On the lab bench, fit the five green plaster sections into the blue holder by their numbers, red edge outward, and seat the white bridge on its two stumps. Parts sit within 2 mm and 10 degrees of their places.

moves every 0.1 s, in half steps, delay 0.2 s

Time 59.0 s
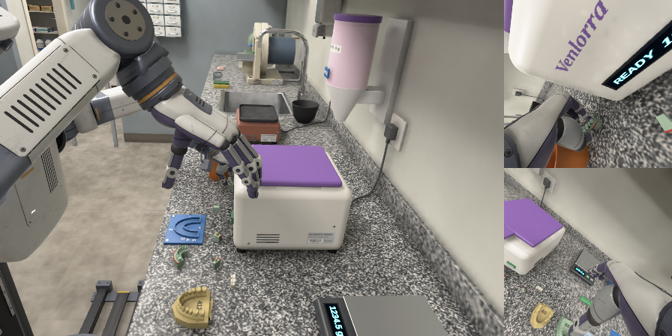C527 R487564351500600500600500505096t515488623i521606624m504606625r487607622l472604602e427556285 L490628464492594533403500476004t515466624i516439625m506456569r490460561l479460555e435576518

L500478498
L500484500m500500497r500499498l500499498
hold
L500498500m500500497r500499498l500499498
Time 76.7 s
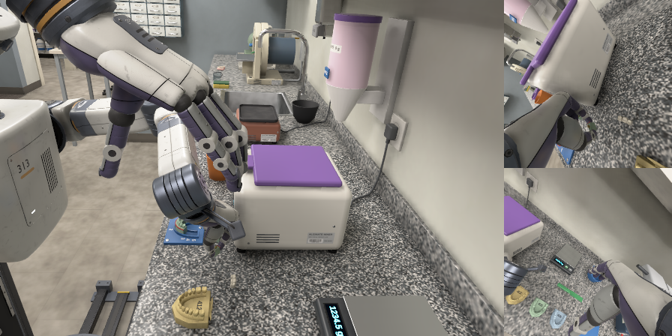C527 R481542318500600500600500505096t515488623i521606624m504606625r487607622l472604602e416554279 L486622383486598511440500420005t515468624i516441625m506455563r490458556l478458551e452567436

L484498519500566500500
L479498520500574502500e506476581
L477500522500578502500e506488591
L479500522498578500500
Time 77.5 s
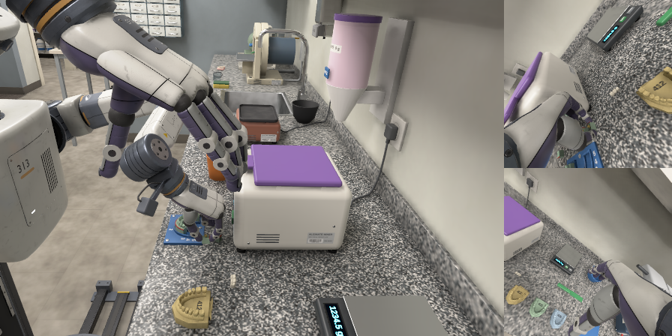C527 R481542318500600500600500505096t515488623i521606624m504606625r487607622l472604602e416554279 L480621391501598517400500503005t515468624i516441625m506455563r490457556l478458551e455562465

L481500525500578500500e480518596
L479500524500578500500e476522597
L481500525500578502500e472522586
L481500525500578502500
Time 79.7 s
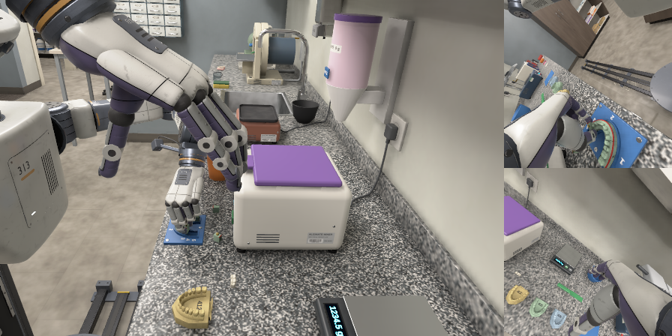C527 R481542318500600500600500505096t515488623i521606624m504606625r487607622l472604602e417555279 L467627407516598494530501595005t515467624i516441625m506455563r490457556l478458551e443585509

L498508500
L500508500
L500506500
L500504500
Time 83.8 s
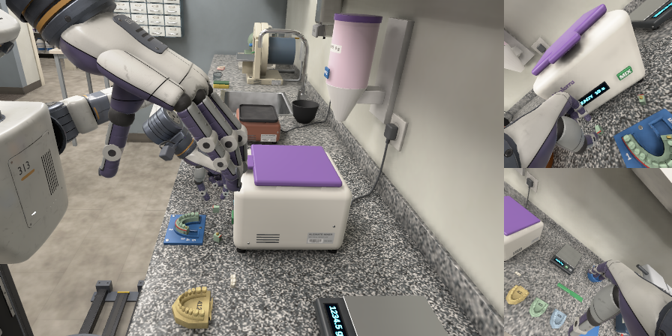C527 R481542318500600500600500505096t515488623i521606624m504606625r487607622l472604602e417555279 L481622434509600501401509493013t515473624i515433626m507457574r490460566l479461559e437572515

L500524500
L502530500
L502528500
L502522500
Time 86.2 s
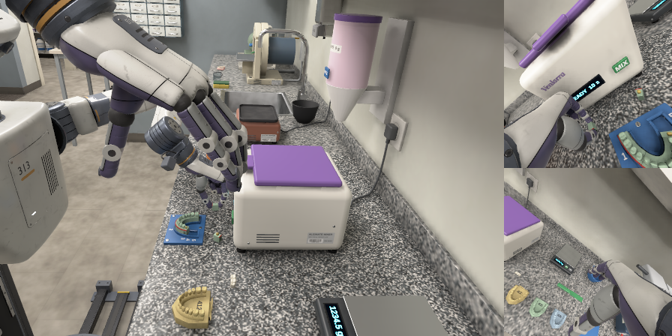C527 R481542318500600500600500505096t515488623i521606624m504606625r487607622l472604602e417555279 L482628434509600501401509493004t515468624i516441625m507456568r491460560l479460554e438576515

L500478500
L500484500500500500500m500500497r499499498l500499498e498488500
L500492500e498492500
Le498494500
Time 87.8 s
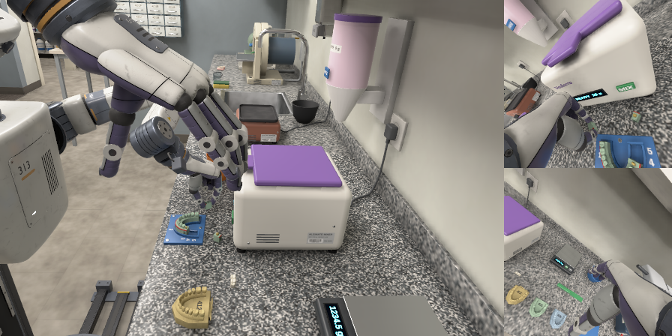C527 R481542318500600500600500505096t515488623i521606624m504606625r487607622l472604602e417555279 L477621424506600504417507445005t515468624i516441625m507455563r490457556l478458551e448564493

L480500451500430502500e504468391
L481506453500432502500e508500412
L484512458500440502500
L488520467500454500500
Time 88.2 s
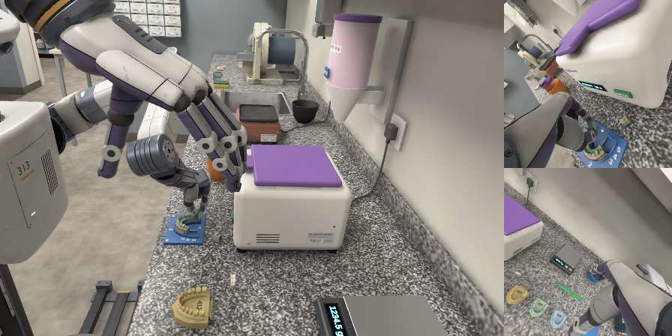C527 R481542318500600500600500505096t515488623i521606624m504606625r487607622l472604602e417555279 L473621413502600506454507411005t515468624i516441625m507455563r490457556l478458551e450552468

L490522478500466500500e514536470
L494518489498482500500e515536489
L497510495498494502500e510526500
L500504500
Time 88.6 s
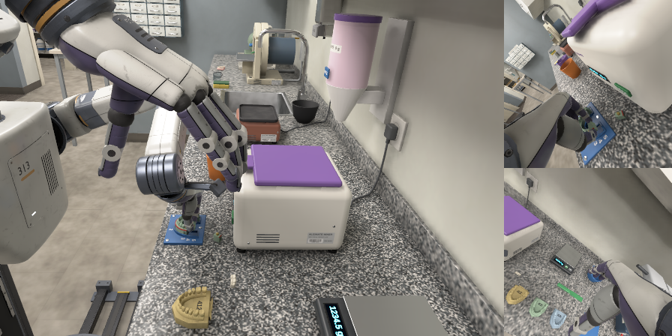C527 R481542318500600500600500505096t515488623i521606624m504606625r487607622l472604602e417555279 L470625407499600507484506402005t515468624i516441625m507455563r490457556l478458551e452557456

hold
hold
L498502500502504500500
L496504501
L496506501502504500500
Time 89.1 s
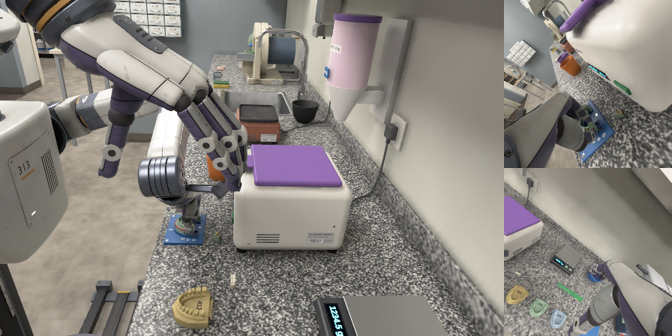C527 R481542318500600500600500505096t515488623i521606624m504606625r487607622l472604602e417555279 L470626407499600506485506401005t515468624i516441625m507455563r490457556l478458551e454560456

hold
L500506500
L500506500
L500508500
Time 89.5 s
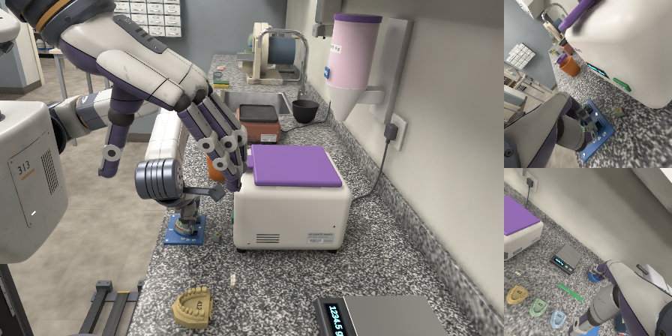C527 R481542318500600500600500505096t515488623i521606624m504606625r487607622l472604602e417555279 L469627407499600507482507402005t515468624i516441625m507455563r490457556l478458551e454561456

L500508500
hold
L500504500
hold
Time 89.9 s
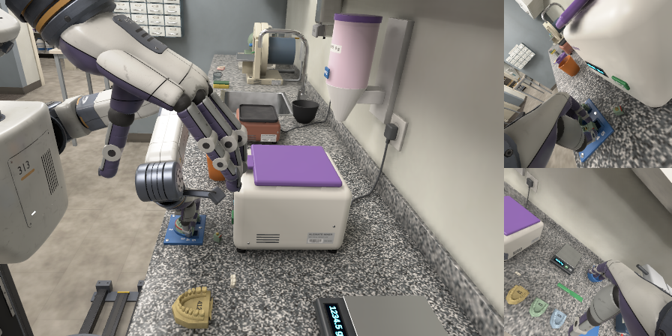C527 R481542318500600500600500505096t515488623i521606624m504606625r487607622l472604602e417555279 L469628407499600507482507402005t515468624i516441625m507455563r490457556l478458551e454561456

hold
hold
L498500502
Lt500491498i501509498
Lt500497499i501503499
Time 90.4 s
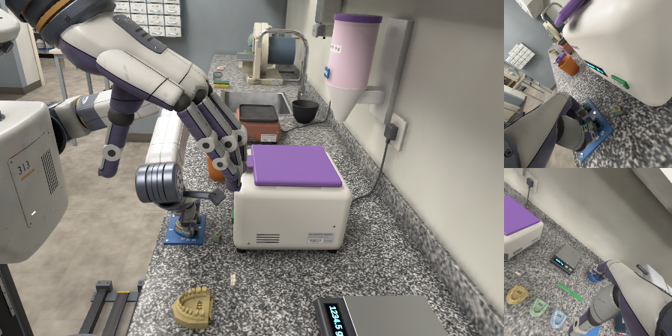C527 R481542318500600500600500505096t515488623i521606624m504606625r487607622l472604602e417555279 L469629407499600507482507402005t516467624i516441625m507455563r490457556l478458551e454562456

Lt500501500i500499500
L500500500t500503500i500497500
Lt500504500i499496500
hold
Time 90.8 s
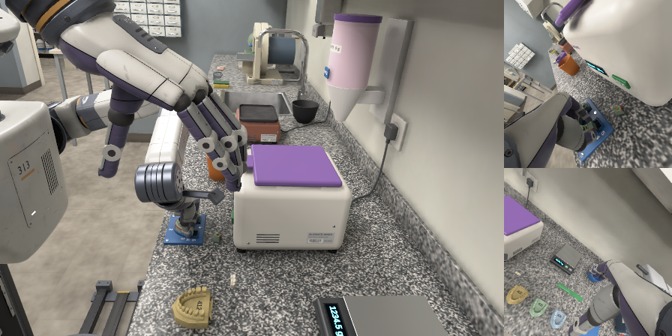C527 R481542318500600500600500505096t515488623i521606624m504606625r487607622l472604602e417555279 L469628407499600507482507402006t515468624i516439626m507455563r490457556l478458551e454562456

Li499497500m500500501
Li500498500m500500502r500503503l500501501
L500498500t500498500i500501500m500501507r500502506l501502505
L498488500498502498500m499501504r500501505l500502504
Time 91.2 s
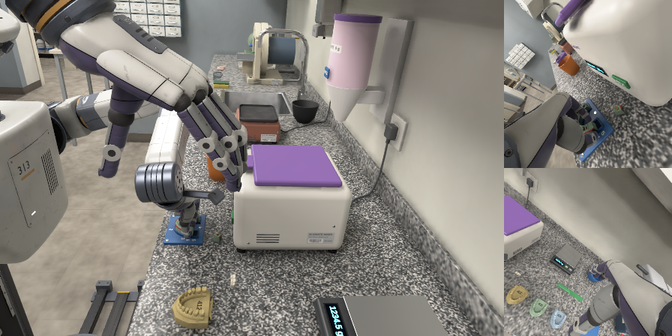C527 R481542318500600500600500505096t515488623i521606624m504606625r487607622l472604602e417555279 L469628407499600507482507402012t515472624i515435626m507455563r490457556l478458551e454562456

L496476497497506495500m499501507r500500503l501502506
L496464497495514493500m499500505r500500502e484458507
L501458496494520491500m500500505r500500502l501500504e476438509
L517470497491524486500r500500502l500500502e475440513
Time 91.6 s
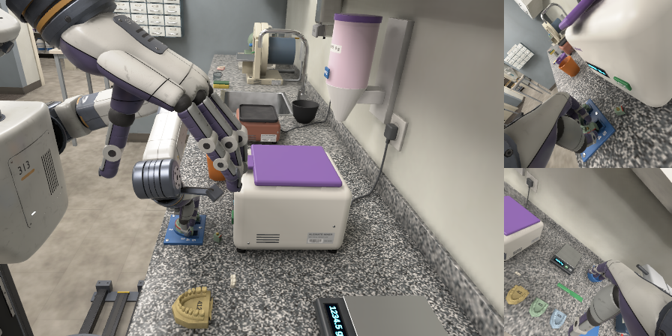C527 R481542318500600500600500505096t515488623i521606624m504606625r487607622l472604602e417555279 L469626407500600506481506402009t515470624i515436626m506457569r490459561l478460555e454560457

L535490497489526485500r500500502e480456518
L553508499488526487500m500500501r500500502e492482521
L561516500490522490500r500500502e501502523
L555514501491516492500
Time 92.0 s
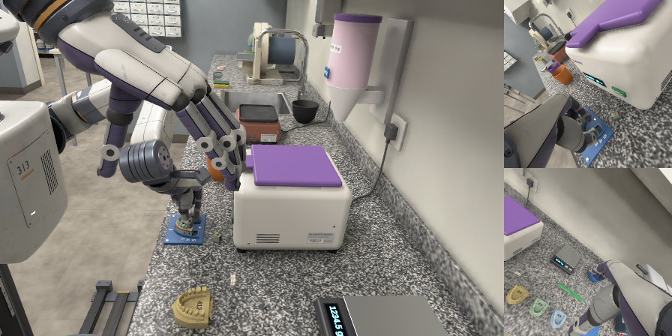C527 R481542318500600500600500505096t515488623i521606624m504606625r487607622l472604602e417555279 L472620406510600499465503406009t515470624i515436626m506457573r490460564l479461559e449549459

L538510502495510495500
L518504500
hold
hold
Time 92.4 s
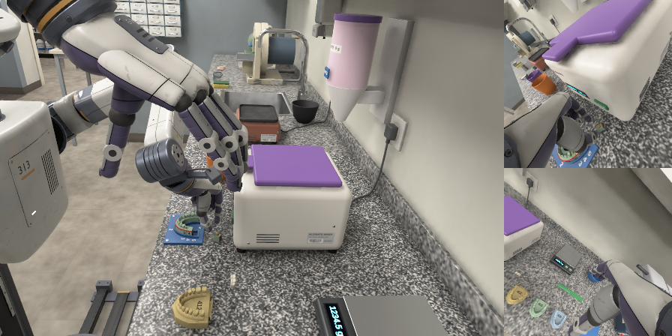C527 R481542318500600500600500505096t515488623i521606624m504606625r487607622l472604602e417555279 L483623406514599492454500411009t515470624i515436626m506457574r490460566l479461559e450550463

hold
L502508498
L502514498
L503524496
L505530497
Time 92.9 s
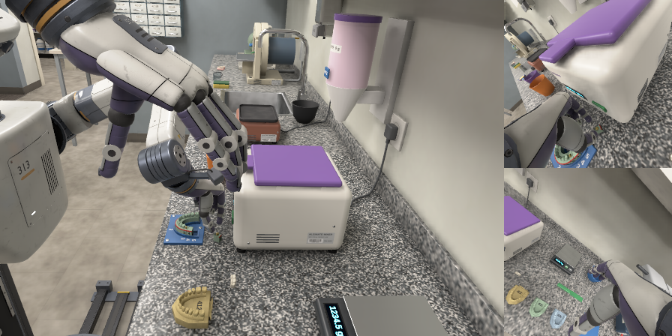C527 R481542318500600500600500505096t515488623i521606624m504606625r487607622l472604602e417555279 L484624406515599492454500411009t515470624i515436626m506457574r490460566l479461559e450550463

L505528497
L504522499
L502514498
L500510500
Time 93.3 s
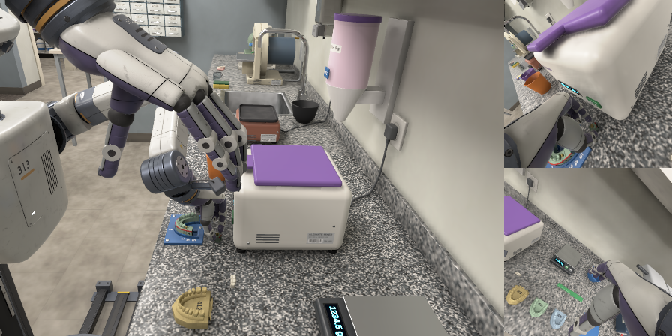C527 R481542318500600500600500505096t515488623i521606624m504606625r487607622l472604602e417555279 L485629405515599492454500411009t515470624i515436626m506457574r490460566l479461559e451554462

L500504500
hold
Lt500496500i501506500
hold
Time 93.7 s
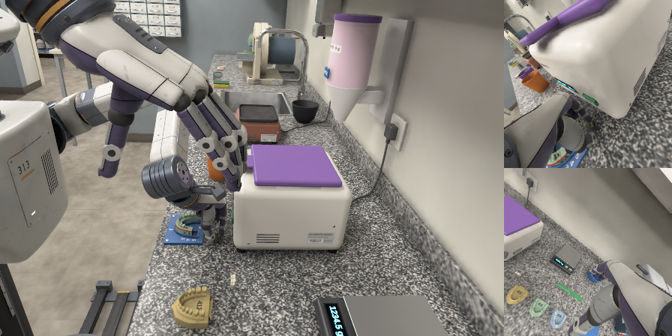C527 R481542318500600500600500505096t515488623i521606624m504606625r487607622l472604602e417555279 L485631405515599492454500411009t515470624i515436626m506457574r490460566l479461559e452555461

Lt500496500i501507499
Lt500496500i501507500
Lt499496500
Lt500498499i500503498
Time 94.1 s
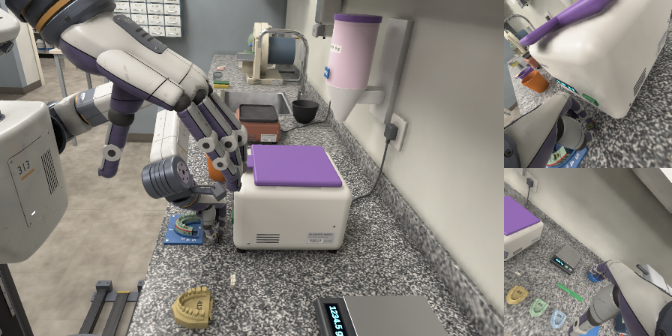C527 R481542318500600500600500505096t515488623i521606624m504606625r487607622l472604602e417555279 L485631405515599492454500411002t516467624i516443626m506457574r490460566l479461559e452555461

Lt501494498i501507497m500500498r500500499l500500499
Lt501489496i501510495m500500497r500500497l501500497
Li502510496m500500497
L500496500t501488497i502511496m500500497r500500497l501499497
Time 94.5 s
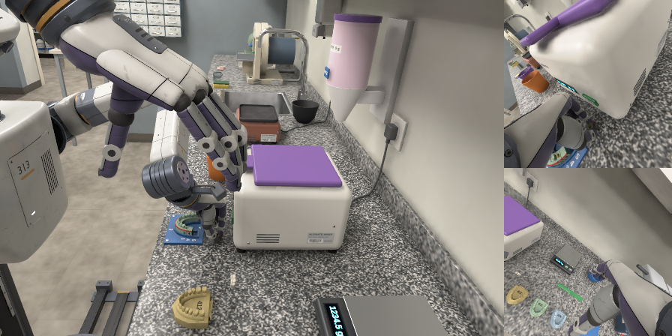C527 R481542318500600500600500505096t515488623i521606624m504606625r487607622l472604602e417555279 L485631405515599492454500411000t515466624i516444626m506457573r490460565l478461559e452555461

L500492500m500500497r500500497l501499497
L500482500m500500497
L500474500m500500497r500500497l500500498
L500470500
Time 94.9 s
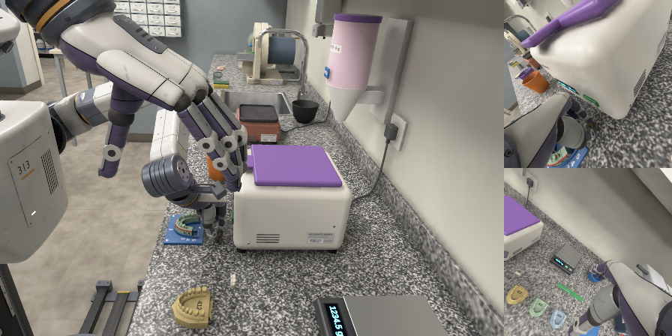C527 R481542318500600500600500505096t515488623i521606624m504606625r487607622l472604602e417555279 L485630405515599492454500411000t515465624i516444625m506456569r490460561l479460555e452555462

L500472500m500500497r500499497l500500498
L500478500
L500486500m500500497l500499498e492486498
Lr499499499e494490499
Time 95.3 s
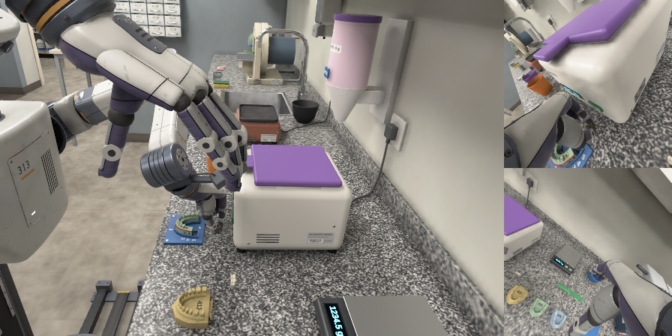C527 R481542318500600500600500505096t515488623i521606624m504606625r487607622l472604602e417555279 L485624405515599492454500411000t515464624i516444626m506456566r490459558l479460553e451552463

hold
Lm500499498r499499499l500499500
L500500500
hold
L495498497500502500500
L485494493500506500500
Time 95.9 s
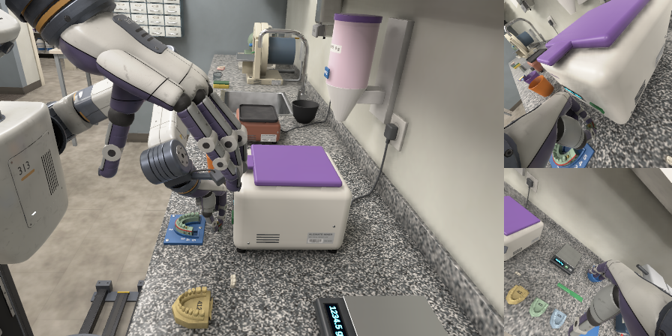C527 R481542318500600500600500505096t515488623i521606624m504606625r487607622l472604602e417555279 L485623405515599492454500411000t515464624i516444626m506455563r490458556l478459551e450550462

L473494482500516500500
L459498471500526500500
L455508462498534502500
L464522456498540502500
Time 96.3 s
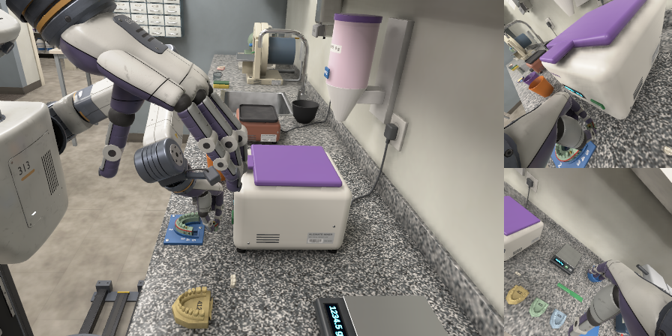C527 R481542318500600500600500505096t515488623i521606624m504606625r487607622l472604602e417555279 L482622403514599491449500414000t515464624i516444626m507455562r490458556l478458551e449549462

L483532456500540502500
L502534460500538502500
L513528468500530502500
L515518479500520500500
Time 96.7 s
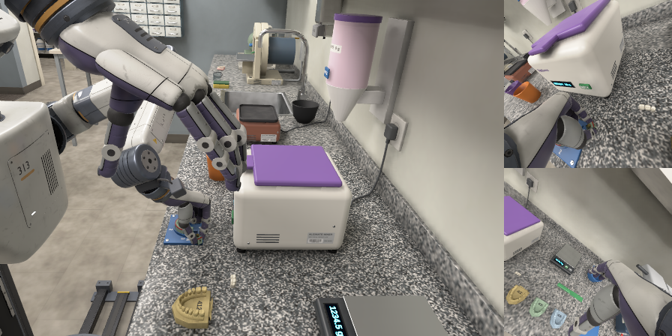C527 R481542318500600500600500505096t515488623i521606624m504606625r487607622l472604602e417555279 L475626395511599487428499430000t515464624i516444626m507455562r490458556l478458551e450551460

L510510490500512500500
L505508497e500498500
L502506500498500500500
L500506500
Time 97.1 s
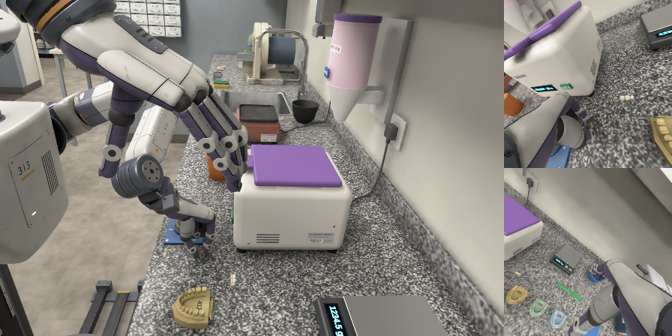C527 R481542318500600500600500505096t515488623i521606624m504606625r487607622l472604602e417555279 L477630390508599486418498443000t515464624i516444626m507455562r490458556l478458551e451554459

hold
hold
hold
Lt501495498i501506498
